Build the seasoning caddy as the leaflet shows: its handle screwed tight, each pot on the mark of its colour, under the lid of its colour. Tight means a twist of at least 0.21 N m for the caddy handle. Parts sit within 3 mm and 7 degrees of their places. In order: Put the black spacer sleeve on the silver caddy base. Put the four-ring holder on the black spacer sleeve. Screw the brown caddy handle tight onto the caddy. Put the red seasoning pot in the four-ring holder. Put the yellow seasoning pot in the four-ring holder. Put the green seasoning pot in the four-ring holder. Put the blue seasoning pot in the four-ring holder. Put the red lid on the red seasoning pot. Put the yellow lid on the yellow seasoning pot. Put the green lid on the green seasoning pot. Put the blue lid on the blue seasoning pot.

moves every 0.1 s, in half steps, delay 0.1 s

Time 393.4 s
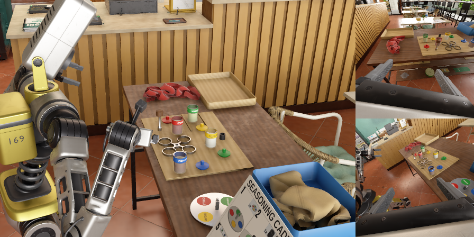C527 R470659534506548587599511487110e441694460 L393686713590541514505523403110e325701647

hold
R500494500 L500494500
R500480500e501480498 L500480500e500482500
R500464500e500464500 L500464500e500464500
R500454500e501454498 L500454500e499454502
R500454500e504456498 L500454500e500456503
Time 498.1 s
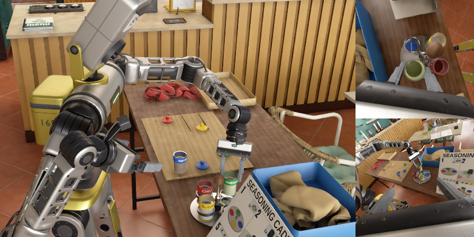C527 R479646484555548568573512433110e412681441 L545713554489590459403500526049e513647635

L500534500
L500530500
L500520500
L500510500
L500504500
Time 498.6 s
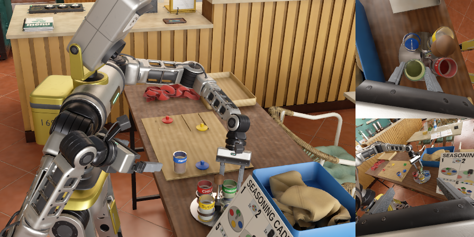C527 R479646484555548568573512433110e412681441 L545721554488590459403499526049e513651634

hold
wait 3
L500500500500500500515
L500500500500500500511
hold
hold
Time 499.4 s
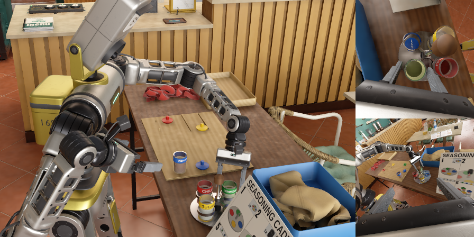C527 R479646484555548568573512433110e412681441 L545721554489590459403500526060e513651634

hold
hold
L502492501
L499478502e502482504
L494460508501502498500
L488444516503506500506
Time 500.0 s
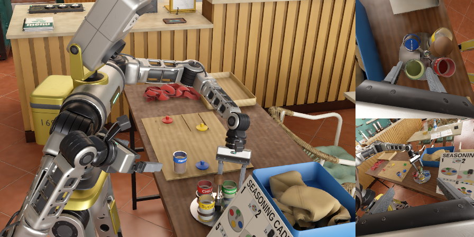C527 R479646484555548568573512433110e412681441 L545716554489591459403500526060e513648636

L475434528506512499500
L461432543507516498503
L447442557508520496500
L437458570508524496500
L431478578510526497500e460476566
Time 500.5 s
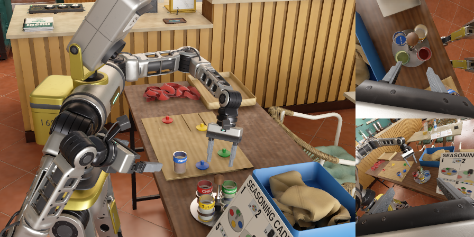C527 R479646484555548568573512433110e412681441 L533700567486593467409501541065e507639649

L427492582511524496504e452482567
L426502584509524495500e446490564
L426508584508526496500e439498567
L430520582510526497500e441502555
L435532576509524495500
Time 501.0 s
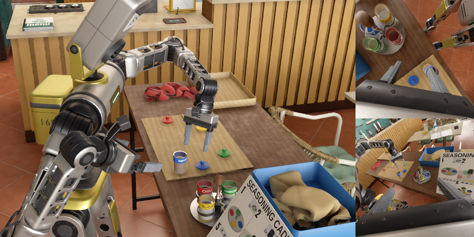C527 R479646485555548568573511433110e412681441 L513701589484596479421501561069e492636666

L447544560508520496500
L459548544507516498504
L476538527504510498500
L489524514501506498497
L496512505
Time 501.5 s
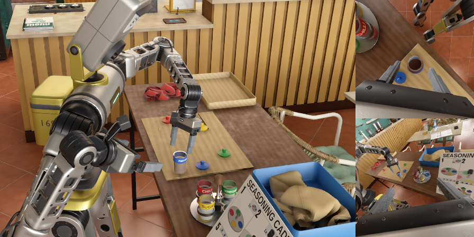C527 R479646484555548568573511433110e412681441 L504711600485598485429500571070e484639672

hold
hold
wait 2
L500506500
L500514503
L500526503
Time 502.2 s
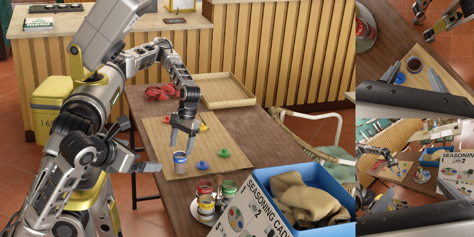C527 R479646484555548568573512433110e412681441 L504713600485598485429500571070e484640672

L499534502
L500532500501500498500
L500528500
L500518500
L500510500
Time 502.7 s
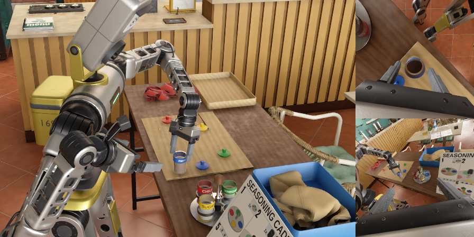C527 R479646484555548568573512433110e412681441 L504721600486598486429500571070e485643671

hold
hold
L500498500500498500460
L500500500500498500460
L500500500500500500460
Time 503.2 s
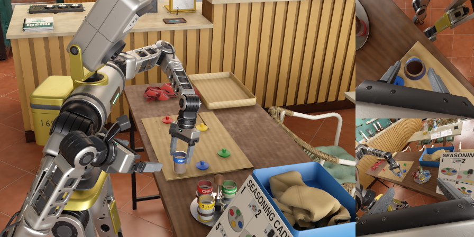C527 R479646484555548568573512433110e412681441 L504721600486598485429500570051e485643671

L500500500500500500490
L500500500500500500490
L500500500500500500490
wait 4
L500490500
L501476498500502500500
L506452492500504500500
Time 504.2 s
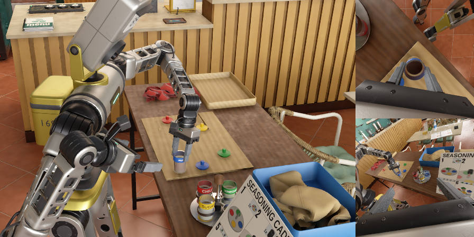C527 R479646485555548568573512433110e412681441 L504719600486598485429500571049e485642671

L512432482500506500500e515472491
L519414469500512500500
L524406460502516501500
L530402452502516501500
L531404448499518502500
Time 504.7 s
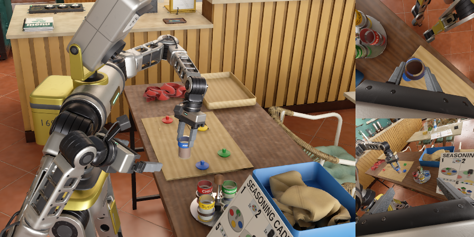C527 R479646485555548568573511433110e412681441 L509696592484598488437499578049e493634665

L535418441497518500500
L542438431500518500500e556464432
L549462419500518500500e562474416
L555482408500518500500e560484405
L559494404500518500500
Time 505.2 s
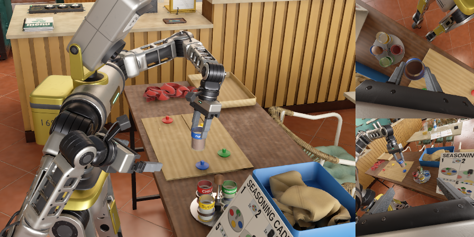C527 R479646484555548568573511433110e412681441 L522681572481598491452499588049e509626645

L563500402498518499500
L561502401498518499500
L561504401498518499500
L560508405498516499500
L556518414500514497500
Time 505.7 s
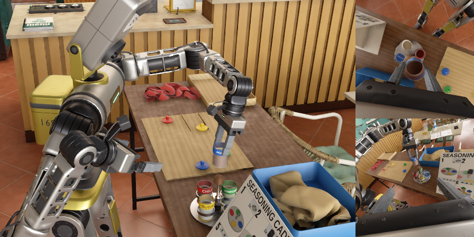C527 R479646484555548568573512433110e412681441 L538681545479598493468499595049e518628613

L541538436500512497500
L529558457500508497500e497530439
L519576479498504499500e498534468
L508586493
L502584501
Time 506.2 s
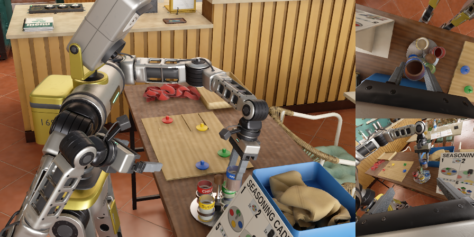C527 R479646484555548568573512433110e412681442 L545698534479598494474500597049e518637598

L500570503501500498500
L500548503
L500528500
L500512500
hold
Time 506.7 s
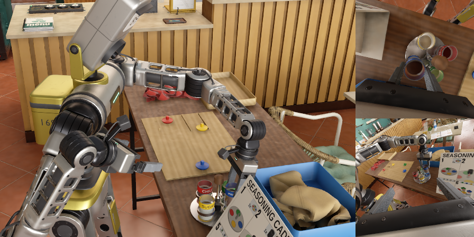C527 R479646484555548568573512433110e412681442 L545709534480598495474500597049e518643597

hold
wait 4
L500506500
L500512500501500498500
L500518500
L500520500
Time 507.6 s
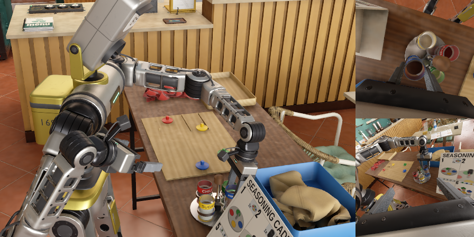C527 R479646484555548568573512433110e412681442 L545712534480598496474499597049e518644597

L500524500
L500530500
L500534500
L500534500
L500522500
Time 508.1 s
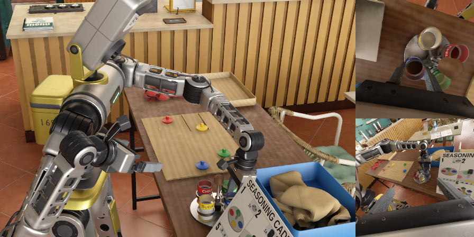C527 R479646484555548568573512433110e412681442 L545720534480598495474499597049e517649595

L500510500e500498497
L500504500
hold
hold
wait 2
L500502500500500500515
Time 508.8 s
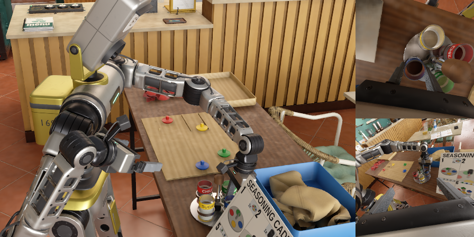C527 R479646484555548568573511433110e412681441 L545721534480598495474499597049e517649595

L500502500500500500512
hold
hold
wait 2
L500490500
L500476503
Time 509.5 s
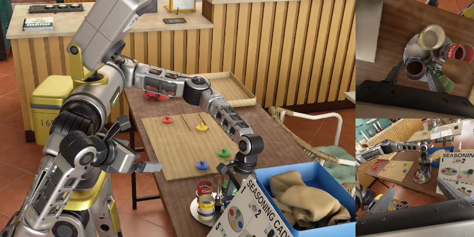C527 R479646484555548568573512433110e412681441 L545721534480598495474499597061e517649595

L503458515500506500500
L507448536500512500496
L513444564500520503500
L517446588501530506500
L522450604499536504500e503466577
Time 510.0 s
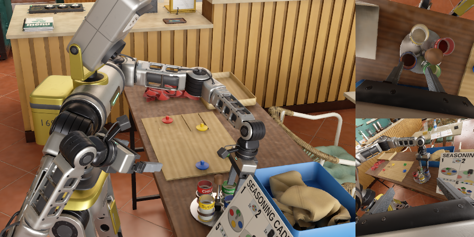C527 R479646484555548568573512433110e412681441 L547709545479598498486499599057e519642607

L520454613499538504495e499466578
L513458618501538506500e495474577
L505466619503540505497e487476577
L489478619503540505500
L475488621503540505497
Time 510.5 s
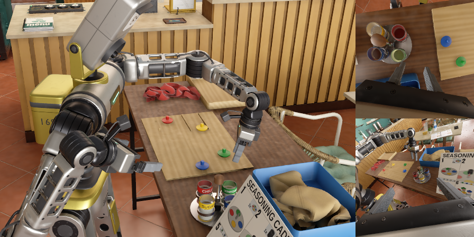C527 R479646485555548568573512433110e412681442 L550698576476597506522499597049e516634629

L467494622502538504500
L461498623503538505497
L458500623503540505500e451494587
L458500623503540505500e444492583
L460500621503538505500e438494578
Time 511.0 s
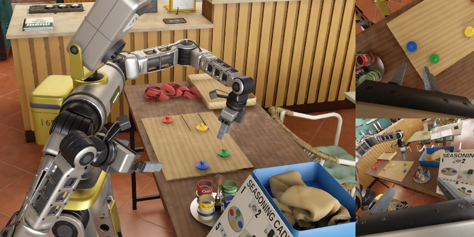C527 R479646484555548568573512433110e412681442 L540697609477596517557499582043e503633655

L461502623503538505496e430498575
L461500623505540504500
L461498623505540504500
L462498621505540504500
L461500620505540504496
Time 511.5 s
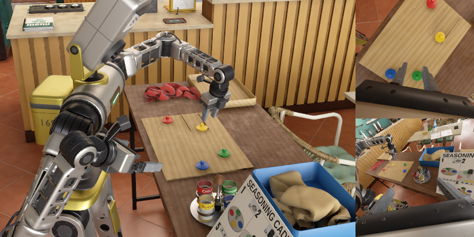C527 R479646484555548568573512433110e412681441 L529697643482594528583499556039e481634674

L459502618503538502500
L458506617503538502500
L451518609506540502500
L443532598506540502500
L433544587504540501500
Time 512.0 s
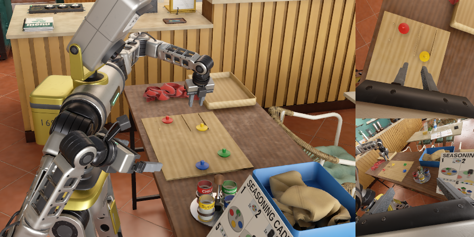C527 R479646484555548568573512433110e412681441 L517699674493593536597499522035e452639683

L426554579506540499500e380522499
L423560574506540499500e382518491
L427560570504538501500e396508483
L435556563504534501500e415498481
L447548550503528500500e440496483
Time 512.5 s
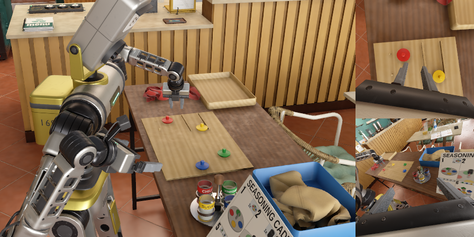C527 R479646484555548568573512433110e412681442 L497714695506591541599499486035e423642680

L464534533503518500500e462500487
L481522518503508500500e484496495
L495510506e496498499
L499504502500500500500
hold
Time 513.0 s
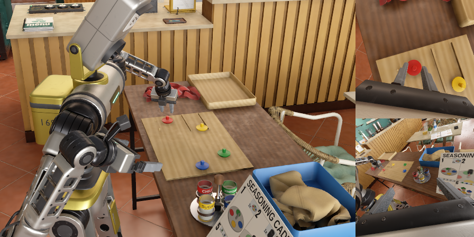C527 R479646484555548568573512433110e412681441 L490722701511590541597500474035e418642679

hold
hold
L501510498499500502500
L501520498
L501534498
